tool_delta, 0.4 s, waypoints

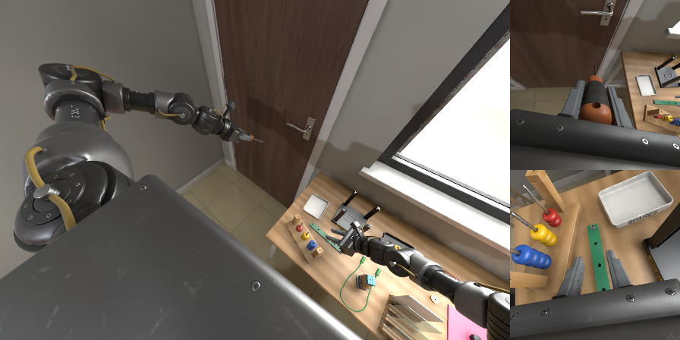R 355 806 254, -47 72 52, 74 0 67, 35. L -41 487 574, 61 67 42, 56 0 -83, 32. Base. Camera 871, 0 79 62, 100 0 0

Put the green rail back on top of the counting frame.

R498500503499500500500 L500500500500500500468
